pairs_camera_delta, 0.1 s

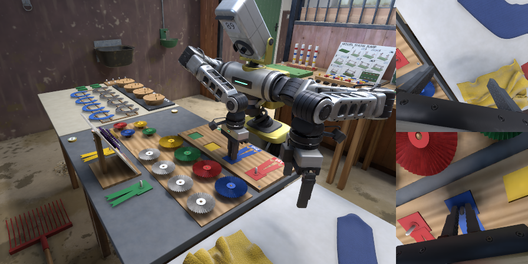R 132 88 940, -1 89 45, -45 -40 80, 15. L 240 133 610, 0 89 46, -5 45 -89, 110. Base. Camera 537, 0 -89 -45

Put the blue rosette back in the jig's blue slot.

R: grip=+11 | L: position x=+0 y=+0 z=+0 | base forward=+0 left=+0 turn_left=+0.0
